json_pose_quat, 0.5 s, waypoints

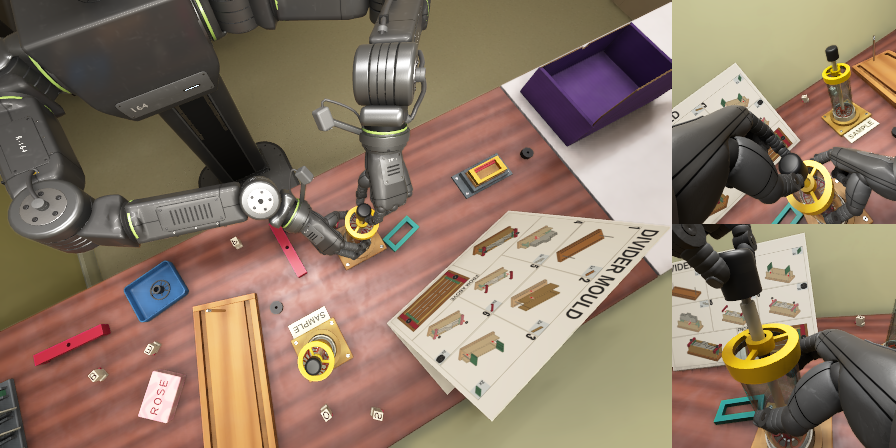R 562 241 118, 4 78 -62, 100 -4 2, 47, tips 16 10 104, 20 70 105, 5 69 105, -8 36 47, -18 35 43. L 563 248 236, -1 -26 -97, -100 4 0, 10, tips 13 -23 104, 13 -54 105, 6 -38 52, -9 -35 47, -18 -35 43. Base. Camera 687 144 696, -26 11 -96, 43 90 -2
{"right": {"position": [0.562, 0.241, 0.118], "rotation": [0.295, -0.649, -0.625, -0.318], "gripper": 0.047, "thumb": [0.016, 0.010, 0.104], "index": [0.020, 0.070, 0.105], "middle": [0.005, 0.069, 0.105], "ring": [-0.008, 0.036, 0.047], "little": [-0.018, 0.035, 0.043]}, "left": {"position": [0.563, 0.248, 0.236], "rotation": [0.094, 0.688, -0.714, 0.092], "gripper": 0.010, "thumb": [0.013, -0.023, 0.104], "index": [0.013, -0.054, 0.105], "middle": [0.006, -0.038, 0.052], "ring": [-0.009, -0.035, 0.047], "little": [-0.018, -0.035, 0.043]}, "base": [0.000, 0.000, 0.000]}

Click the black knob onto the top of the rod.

{"right": {"rotation": [0.297, -0.649, -0.625, -0.316], "gripper": 0.032, "thumb": [0.019, 0.044, 0.095], "index": [0.018, 0.051, 0.102], "middle": [0.005, 0.052, 0.100], "ring": [-0.008, 0.035, 0.047], "little": [-0.018, 0.035, 0.042]}, "left": {"position": [0.562, 0.248, 0.226], "gripper": 0.000, "thumb": [0.016, -0.055, 0.089], "index": [0.019, -0.025, 0.090], "middle": [0.005, -0.038, 0.053], "ring": [-0.009, -0.036, 0.047], "little": [-0.018, -0.034, 0.043]}}
